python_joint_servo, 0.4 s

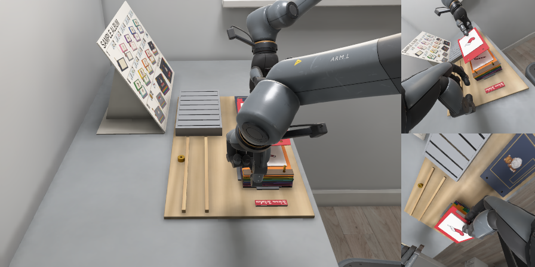R joints 52 67 -64 113 105 -54 128, 504 -67 128, -12 95 -28, 3 -28 -96, 0, tips 17 39 123, 24 55 125, 6 55 124, -13 42 57. L joints 81 78 -99 109 123 -33 -48, 529 199 107, -1 0 -100, -30 95 0, 11, tips 18 -27 108, 26 -65 109, 6 -44 75, -13 -40 67. Torso joints 671. Base. Camera 551 816 582, 10 -84 -53, -99 -11 -1
right.servo_j([0.902, 1.177, -1.125, 1.977, 1.833, -0.944, 2.225])
right.gripper.move(0.000)
right.move_thumb(0.017, 0.039, 0.123)
right.move_index(0.024, 0.055, 0.125)
right.move_middle(0.006, 0.055, 0.124)
right.move_ring(-0.013, 0.042, 0.057)
left.servo_j([1.417, 1.363, -1.726, 1.910, 2.150, -0.580, -0.841])
left.gripper.move(0.011)
left.move_thumb(0.018, -0.027, 0.108)
left.move_index(0.026, -0.065, 0.109)
left.move_middle(0.006, -0.044, 0.075)
left.move_ring(-0.013, -0.040, 0.067)
torso.move(0.671)
base.move(0.000, 0.000, 0.000)

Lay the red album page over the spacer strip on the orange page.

right.servo_j([0.881, 1.098, -1.165, 1.949, 1.789, -0.871, 2.233])
right.move_thumb(0.019, 0.056, 0.116)
right.move_index(0.023, 0.046, 0.121)
right.move_middle(0.006, 0.046, 0.121)
right.move_ring(-0.013, 0.041, 0.057)
left.servo_j([1.418, 1.363, -1.727, 1.912, 2.148, -0.579, -0.839])
left.move_index(0.025, -0.065, 0.109)
left.move_ring(-0.013, -0.041, 0.066)
